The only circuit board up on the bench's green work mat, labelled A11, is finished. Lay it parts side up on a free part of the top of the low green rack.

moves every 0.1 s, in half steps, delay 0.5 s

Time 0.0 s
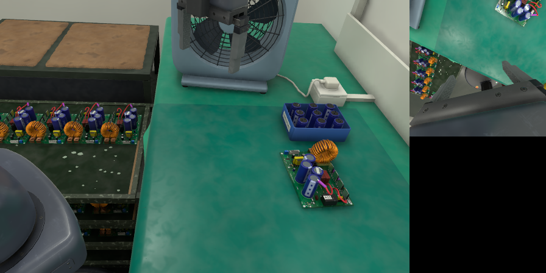C541 R504565378500600500574500433110e445475328

hold
R507502500
R519508499
R540516499500504500500
R565526499500508500500
R585534500500518500500
R597538500500526500500
R601540499500532500500
R604542500500536500487
R605544501501538497500
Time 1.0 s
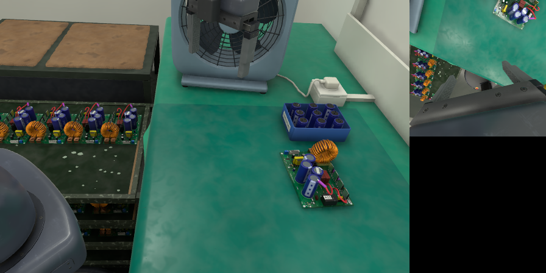C541 R515570379500600500571500430110e452477331

R602542501501538497477
R599544500500538500500
R599546500500538500482
R598552501501536497500
R590556501501528497494
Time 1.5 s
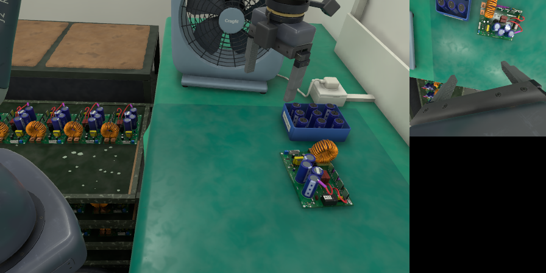C541 R543581379500600500545500411093e473490339

R579560499502520499500
R563560501502512499500
R542554501
R523550499
R512538499
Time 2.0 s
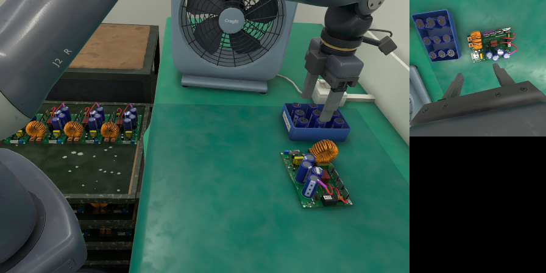C541 R567594380500600500517500402068e494513344

R503528501
R500514500
hold
R499498498
R497498499
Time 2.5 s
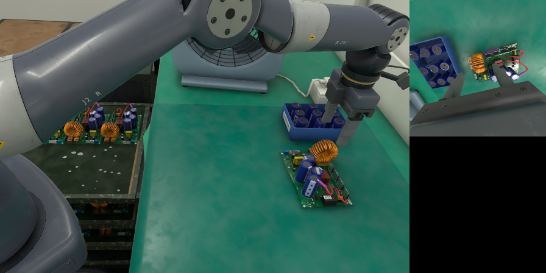C541 R578608380500600500512500401068e503531346

hold
R496502498
R495508496
R494518495
R495526496
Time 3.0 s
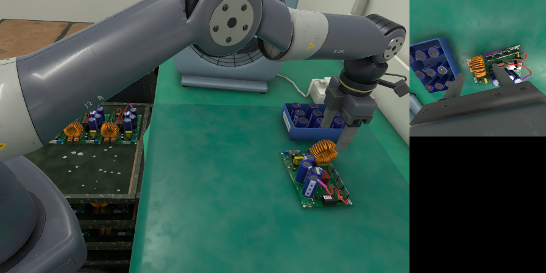C541 R578610380500600500512500401068e503532346

R495528496
R496524498
R497518499
R497510499
R497504499
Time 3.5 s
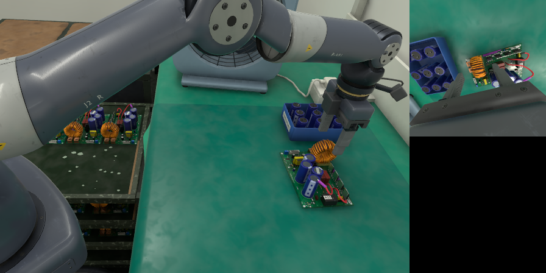C541 R577615379500600500512500401068e503532346

hold
R499500498
hold
hold
hold
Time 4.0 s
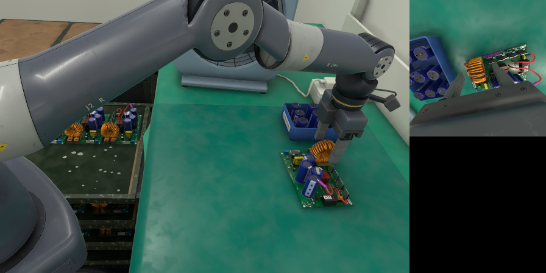C541 R577619379500600500512500401068e504533346

hold
R497496499
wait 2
R499498498
hold
R499498498500500500460
R499498498500500500460
R497498499500500500460
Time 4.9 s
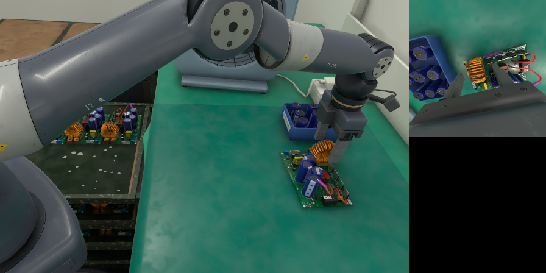C541 R577618379500600500512500401068e504533346

R497498499500500500460
R499498498500500500460
R499498498500500500461
hold
hold
hold
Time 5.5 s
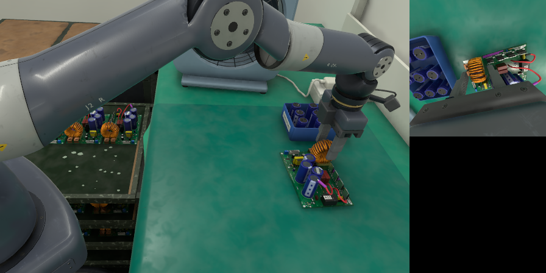C541 R577618379500600500512500401039e503533346

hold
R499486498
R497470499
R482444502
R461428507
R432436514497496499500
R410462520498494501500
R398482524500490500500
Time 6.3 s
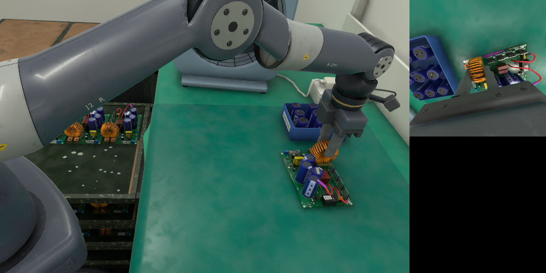C541 R577616379500600501512501401031e503532346

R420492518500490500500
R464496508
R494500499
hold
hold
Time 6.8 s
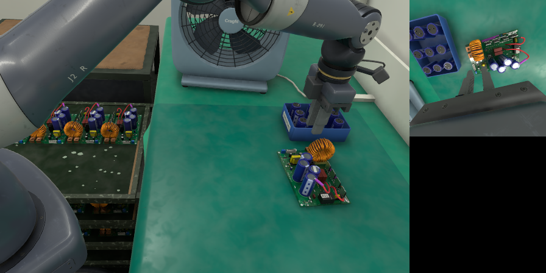C541 R561604383500600500515500401011e490510346

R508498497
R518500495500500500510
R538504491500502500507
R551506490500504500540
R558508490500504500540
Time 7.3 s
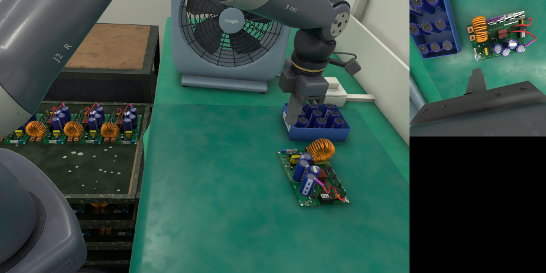C541 R554604384500600500519500402000e488507347

R557506488500504500540
R548506489500504500540
R536506492502502499540
R524506496
R512506497
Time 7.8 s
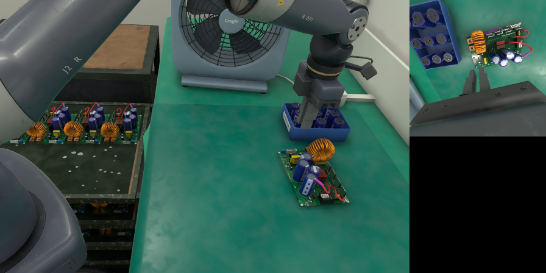C541 R564605382500600500517500401019e495516347

R506502498
hold
hold
hold
R499508498
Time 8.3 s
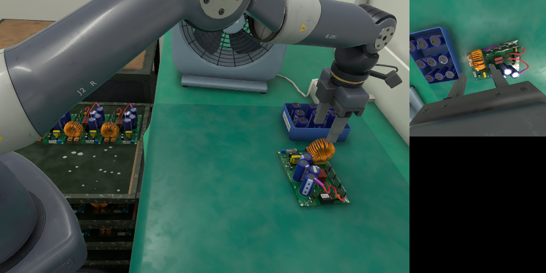C541 R573607381500600500515500401068e500525346

R501520497500502500500
R504532495
R505536497500502500500
R503536498
R501528497
R499520498
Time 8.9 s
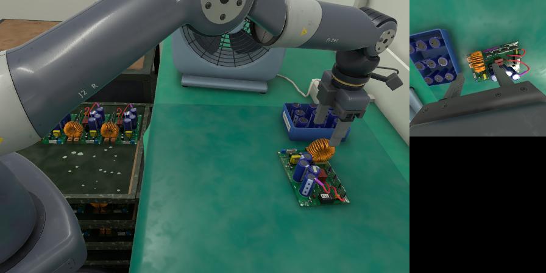C541 R574610380500600500514500401068e501527346

R499512498
hold
hold
R497498499500500500460
R497498499500500500460
